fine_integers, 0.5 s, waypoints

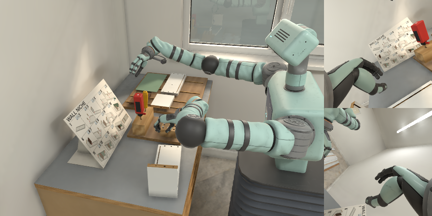R 674 -118 410, 36 58 -73, 0 78 62, 48, tips 13 9 104, 20 70 105, 5 70 105. L 505 35 228, 26 -17 -95, -95 -21 -22, 20, tips 12 -23 104, 20 -55 105, 6 -56 106. Base. Camera 268 936 912, 22 -82 -52, -97 -25 -2
67376,-11784,40993,1691,26286,9211,4830,1272,894,10418,2026,6983,10536,544,6985,10499,50503,3549,22769,-23666,19527,-4842,1977,1232,-2309,10409,1963,-5541,10523,558,-5552,10559,0,0,0

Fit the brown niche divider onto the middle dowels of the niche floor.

67469,-11706,30590,1745,26322,9196,4850,1276,886,10418,2018,6937,10544,538,6938,10494,50495,3552,12302,-23747,19567,-4735,1981,1218,-2297,10409,1962,-5548,10523,557,-5540,10586,10,4,0
